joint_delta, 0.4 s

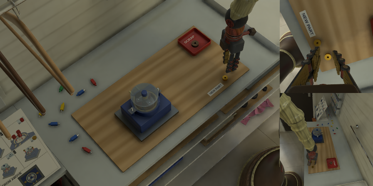R joints 1 22 47 98 3 13 -67, 472 -5 72, -1 1 -100, 89 -46 -1, 34. Torso joints 327. Camera -20 1000 1563, 39 -38 -84, -76 -64 -7

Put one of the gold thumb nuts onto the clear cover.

R520508509499483481502500
